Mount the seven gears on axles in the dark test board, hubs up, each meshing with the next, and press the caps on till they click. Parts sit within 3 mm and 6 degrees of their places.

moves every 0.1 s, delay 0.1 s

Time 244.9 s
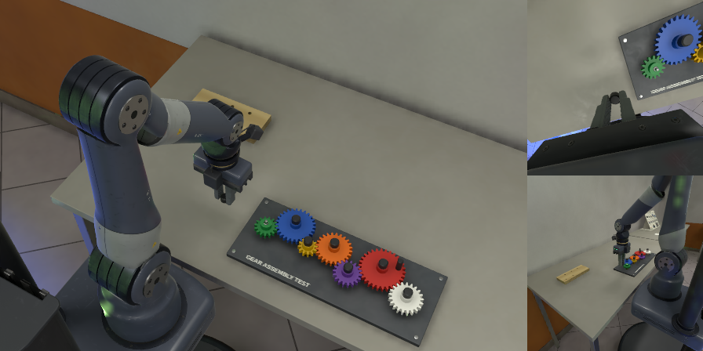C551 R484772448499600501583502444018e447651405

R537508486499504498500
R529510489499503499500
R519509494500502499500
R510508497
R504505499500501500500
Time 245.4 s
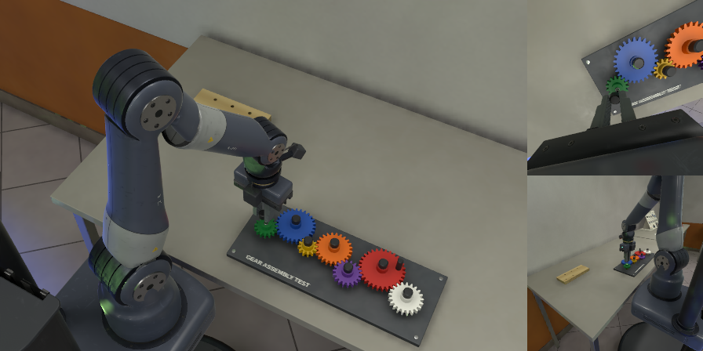C551 R497777443500600500580500440018e455653409

hold
R500501500
hold
hold
hold
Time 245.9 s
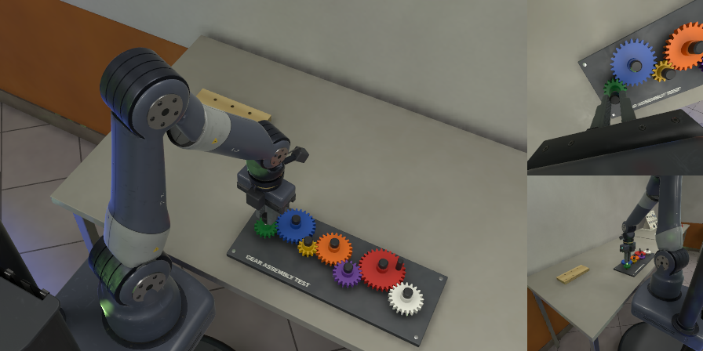C551 R498778443500600500579500439018e456653409

hold
hold
hold
R499500500
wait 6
R501501499
R501503499
R500504500
R500505500
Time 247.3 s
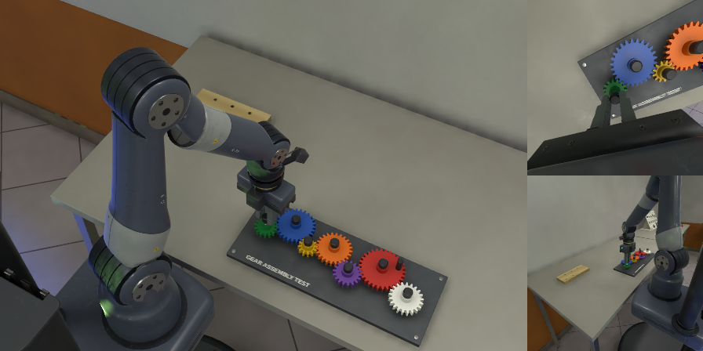C551 R498779443500600500579500439018e457654410

R500506499
R500506499
hold
R500501500
hold
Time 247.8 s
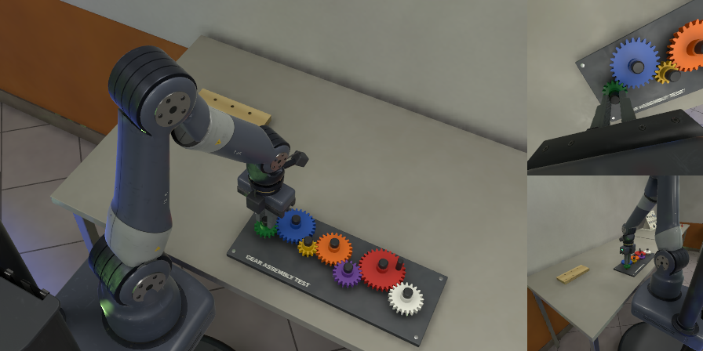C551 R498781443500600500579500439018e459654411

hold
R500503500
R500505500
R500507500
R500508500
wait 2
R500504500
R500501500
R500498500
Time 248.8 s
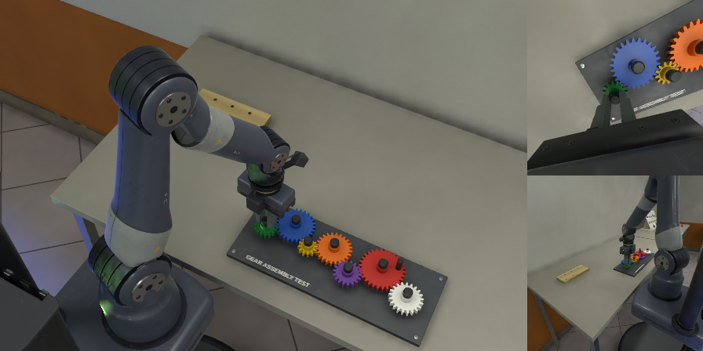C551 R498781443500600500579500439018e459654411

R500497500
R500497499
hold
hold
hold
R500502500
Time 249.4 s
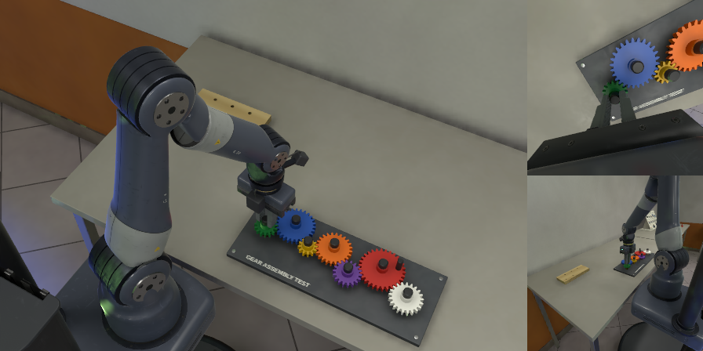C551 R498780443500600500579500439018e458654411

R500503500500500500510
R500503500500500500509
hold
hold
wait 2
R500495499
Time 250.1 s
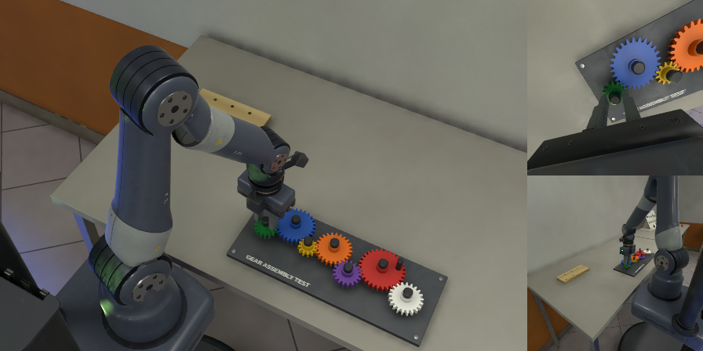C551 R498781443500600500579500439027e459654411

R500490499
R500484500
R500477500500500500533
R500468500
R500463500
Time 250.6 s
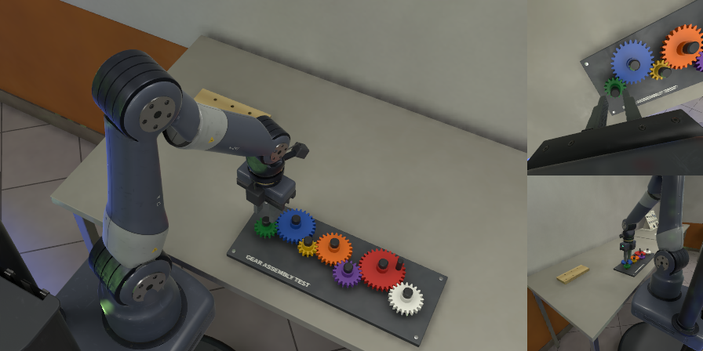C551 R498769443500600500579500439042e451652405

R500463499
R500466499
R500474500
R500481500
R500490500
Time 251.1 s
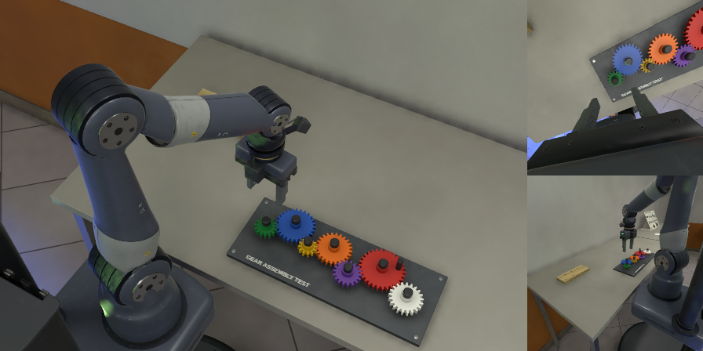C551 R498754443500600500579500439060e442651398

hold
hold
hold
hold
hold
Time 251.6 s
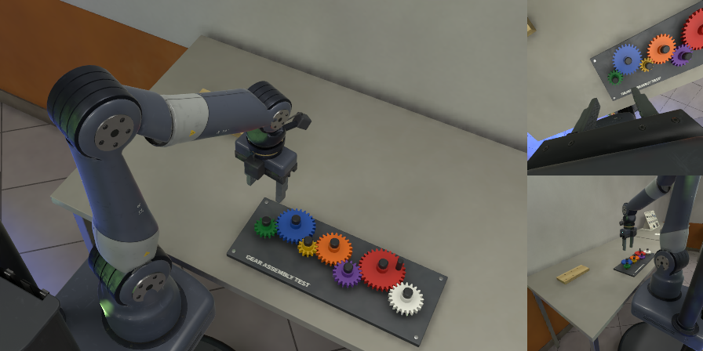C551 R497754443500600500579500439060e442650397

hold
hold
hold
hold
hold
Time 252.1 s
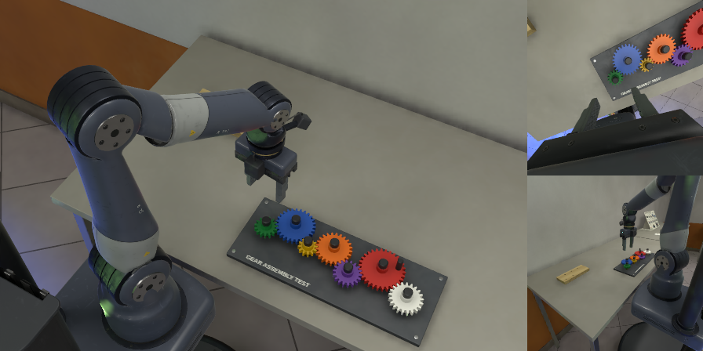C551 R497754443500600500579500439060e442650397

done
